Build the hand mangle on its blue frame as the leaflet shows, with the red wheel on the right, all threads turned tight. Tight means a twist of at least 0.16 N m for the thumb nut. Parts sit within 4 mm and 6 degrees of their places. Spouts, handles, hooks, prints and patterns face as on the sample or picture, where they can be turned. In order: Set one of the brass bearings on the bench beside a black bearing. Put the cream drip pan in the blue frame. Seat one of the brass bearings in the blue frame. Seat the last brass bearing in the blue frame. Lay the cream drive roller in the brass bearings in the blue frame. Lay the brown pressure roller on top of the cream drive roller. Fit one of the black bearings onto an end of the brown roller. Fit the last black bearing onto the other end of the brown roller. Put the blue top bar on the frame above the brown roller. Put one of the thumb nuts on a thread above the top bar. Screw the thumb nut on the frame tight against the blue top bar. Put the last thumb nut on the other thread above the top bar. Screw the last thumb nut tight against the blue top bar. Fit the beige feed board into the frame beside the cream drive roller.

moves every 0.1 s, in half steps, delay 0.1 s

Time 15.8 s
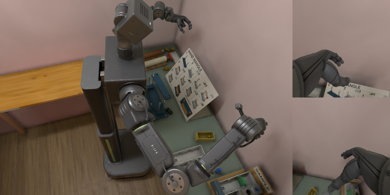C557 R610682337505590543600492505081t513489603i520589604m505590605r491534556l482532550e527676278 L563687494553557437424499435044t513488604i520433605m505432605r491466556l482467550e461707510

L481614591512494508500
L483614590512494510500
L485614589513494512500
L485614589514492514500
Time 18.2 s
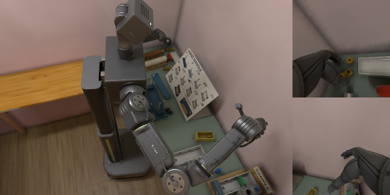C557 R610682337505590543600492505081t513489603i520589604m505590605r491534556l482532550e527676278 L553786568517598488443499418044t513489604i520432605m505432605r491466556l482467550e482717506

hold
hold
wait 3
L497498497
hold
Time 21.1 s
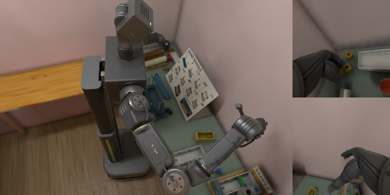C557 R610682337505590543600492505081t513489603i520589604m505590605r491534556l482532550e527676278 L552794569517598489445500417015t512474604i519447605m506446605r492466553l482467548e487718504

Li499512496r500500498l500500498
Lm500510496r500500498l500500498
hold
Lt503478491r500500498l500499498
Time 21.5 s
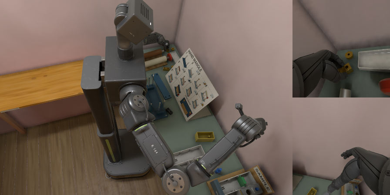C557 R610682337505590543600492505081t513489603i520589604m505590605r491534556l482532550e527676278 L551794569517598489445500417015t512474604i519447605m505447604r492467551l482467546e487718504

L497492499
L497484499
L499468496500502500500r500499499l500499499
L498454490501504497500
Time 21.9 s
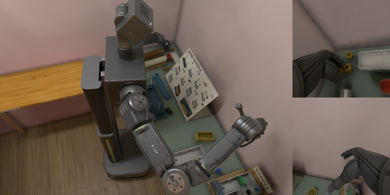C557 R610682337505590543600492505081t513489603i520589604m505590605r491534556l482532550e527676278 L551793569517598489445500417015t513474604i520447605m506446605r492467549l482466544e486718504

L500436477503510497500
L498420460504516494500
L499404442505526492500t504478492r500499499l500500499
L499396425506532489500
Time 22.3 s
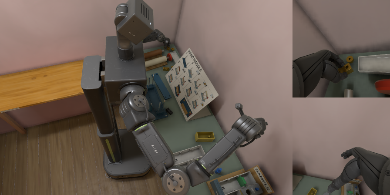C557 R610682337505590543600492505081t513489603i520589604m505590605r491534556l482532550e527676278 L552785566518598490441502419015t513474604i520447605m506446605r492466548l482465544e477717506

L499390413508538488500
L500388404508544488500
L502390399510546488500r499499499
L502394394510546486500
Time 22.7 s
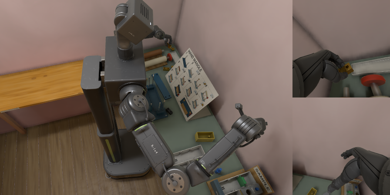C557 R610682337505590543600492505081t513489603i520589604m505590605r491534556l482532550e527676278 L552768554522597491428510432015t513474604i520447605m506447605r492465547l482465543e461712507

L503406390510546486500
L501422384507546485500
L502444375507548485500
L501464369505548485500
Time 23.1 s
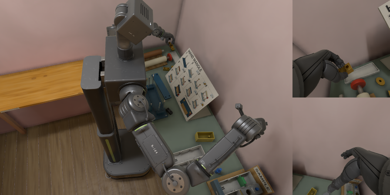C557 R610682337505590543600492505081t513489603i520589604m505590605r491534556l482532550e528676278 L553753537526596490414519452015t514474604i520447605m506447605r491464547l481465543e450706507

L503484362504548488500
L503500356501548491500e485484501
L504510353500548494500
L506514352498550494500
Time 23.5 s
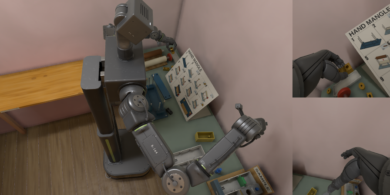C557 R610682337505590543600492505081t513489603i520589604m505590605r491534556l482532550e528676278 L553749519529595487407525474015t514474604i520447605m506447605r491464547l481465543e445704506

L505514350499550496500
L505514350499550498500
L505514350499550498500
L506514352500550500500
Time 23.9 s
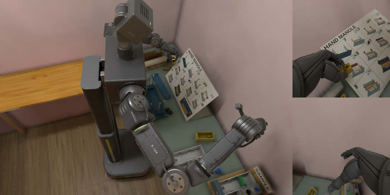C557 R610682337505590543600492505081t513489603i520589604m505590605r491534556l482532550e528676278 L554752492526594478404527502015t514474604i520447605m506447605r491464547l481465543e448703508

L506514352498550501500
L506514352499550503500
L505514355501550504500
L505514357502550506500
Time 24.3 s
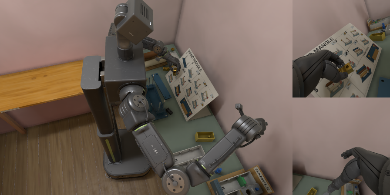C557 R610682337505590543600492505081t513489603i520589604m505590605r491534556l482532550e527676278 L555754468519594472408527528015t514474604i520447605m506447605r491464547l481465543e456706510

L506514359505552507500e587562475
L507518360505552509500
L508528364508552510500
L508538369511550511500
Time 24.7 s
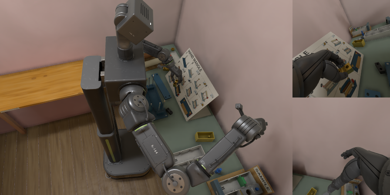C557 R610682337505590543600492505081t513489603i520589604m505590605r491534556l482532550e527676278 L556757449509595471416523549015t514474604i520447605m506447605r491464547l481465543e469715507

L508550375512550510500
L508560379512550508500
L506572382514552508500
L506578386514550508500
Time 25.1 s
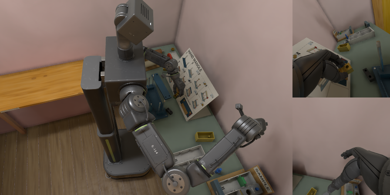C557 R610682336505590543600492505081t513489603i520589604m505590605r491534556l482532550e527676278 L557765426494597477434514573015t514474604i520447605m506447605r491464547l481465543e484725497

L504580393514548508500
L503578400511544506500
L502572416510538505500
L502566431508532503500
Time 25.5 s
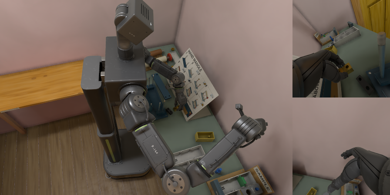C557 R610682336505590543600492505081t513489603i520589604m505590605r491534556l482532550e527676278 L557779409484598487455505589015t514474604i520447605m506447605r491464547l481465543e498732483

L501558452505522502500
L499548470505514502500
L499538485503508501500
L498530494
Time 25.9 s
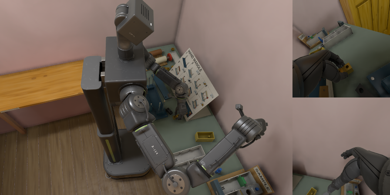C557 R610682336505590543600492505081t513489603i520589604m505590605r491534556l482532550e527676278 L558789400481598493468501595015t514474604i520447605m506447605r491464547l481465543e505734473

L497522499
L498514501
hold
hold
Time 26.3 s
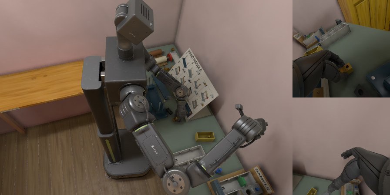C557 R610682336505590543600492505081t513489603i520589604m505590605r491534556l482532550e527676278 L558793399480598494470500595015t514474604i520447605m506447605r491464547l481465543e506734470

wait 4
L497498503
hold
hold
L499498503
hold
Lt502478491
hold
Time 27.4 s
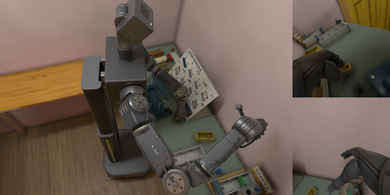C557 R610682336505590543600492505081t513489603i520589604m505590605r491534556l482532550e527676278 L558794399480598494470500595015t514474604i520447605m506447605r491464547l481465543e506734470

Lt501483494i499509497m499508497
Lt500494498i500503499m499503499
Lt500501500i500499500m500499500
Lt500501500i500499500
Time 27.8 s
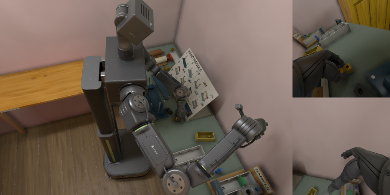C557 R610682336505590543600492505081t513489603i520589604m505590605r491534556l482532550e527676278 L558794399480598494470500595015t513475604i520447605m506446605r491464547l481465543e506734470

Lt501501500i500498500m501498500
Lt501502500i500497500m500498500
L497500503t500506500i500494500m500494500r500501501l500500501
Lt500509500i500492500m500492500
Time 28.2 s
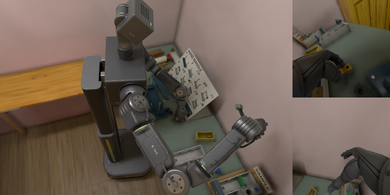C557 R610682336505590543600492505081t513489603i520589604m505590605r491534556l482532550e527676278 L558794399480598494470500595021t514477604i520444605m506444605r491464547l481465543e506734470

Lt499507500m500494500r500501505l500501503
Lm499496500l501502504
Ll501502505
Lr501502503l501500503
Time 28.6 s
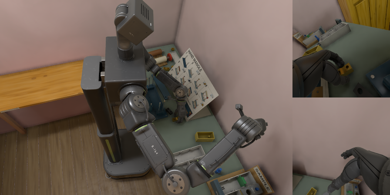C557 R610682336505590543600492505081t513489603i520589604m505590605r491534556l482532550e527676278 L558794399480598494470500595035t513485604i520437605m506437605r491465551l481466545e506734470

Lr501501503l500500502
hold
L498498501l500500501
Lr500500501l501500501
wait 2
Ll500500501e491508486
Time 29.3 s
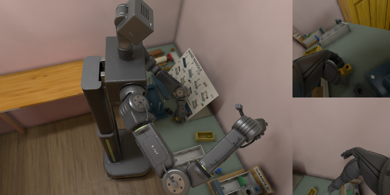C557 R610682336505590543600492505081t513489603i520589604m505590605r491534556l482532550e527676278 L558794399480598494470500595036t513485604i520437605m505436605r492467555l482467549e506734470

Le477516473
L498500501e467522457
Lt500501500i500499500m500499500e463524448
L499496503t500506500i500493500m500493500
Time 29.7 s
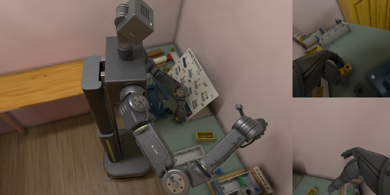C557 R610682336505590543600492505081t513489603i520589604m505590605r491534556l482532550e527676278 L558794399480598494470500595036t513485604i520437605m505436605r492467555l482467550e503736467

L500488504t500512500i500487500m500488500e482510475
L499476509499498498500t500514500i500486500m500487500
L498462516499496496500t500510500m500491500
L492446531496490495500
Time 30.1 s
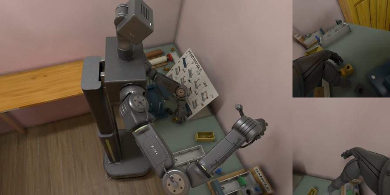C557 R610682336505590543600492505081t513489603i520589604m505590605r491534556l482532550e527676278 L558792399480598493470500595057t513495605i520425606m505426605r492467555l482467550e499738462

L486434548493484492500
L475424569488478490500
L463420589484470487500
L453416606481466484500
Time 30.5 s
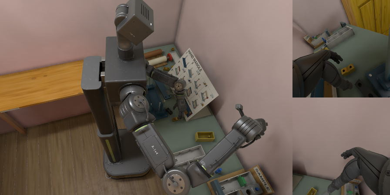C557 R610682336505590543600492505081t513489603i520589604m505590605r491534556l482532550e527676278 L557783405485598489463505593066t513500605i520421605m505422605r492467555l482467550e492738469

L447416614478462483500
L443416620478460481500e360452583
L443416620478458481500e357438574
L441418621480458480500e355426564
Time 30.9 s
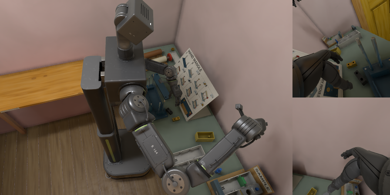C557 R610682336505590543600492505081t513489603i520589604m505590605r491534556l482532550e527676278 L550770422498597476446519582066t513500605i520421605m505422605r492467555l482467550e473733484

L443418620480458480500e359414552
L448424622482460481500e369410537
L456430626487460482500e381414520
L470442629491460486500e403428505
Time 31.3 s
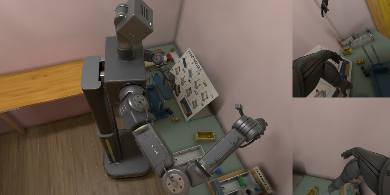C557 R610682336505590543600492505081t513489603i520589604m505590605r491534556l482532550e527676278 L542757441515593466432534565066t513500605i520421605m505422605r492467555l482467550e450721493

L484454632496460489500
L501470637499460492500e451472484
L514482642502460495500e474494482
L523492645503460497500
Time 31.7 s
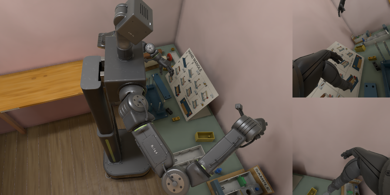C557 R610682336505590543600492505081t513489603i520589604m505590605r491534556l482532550e528676278 L539749458527590466424541550066t513500605i520421605m505422605r492467555l482467550e437711493

L528496648503460497500
L534498650506460498500
L534498650506462500500
L535498649508462503500
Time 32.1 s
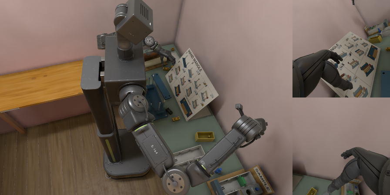C557 R610682336505590543600492505081t513489603i520589604m505590605r491534556l482532550e528676278 L543747481535590474416542533066t513500605i520421605m505422605r492467555l482467550e437712492

L537498648507462508500
L538500646508462514500
L540504643507462519500
L542516634509462522500
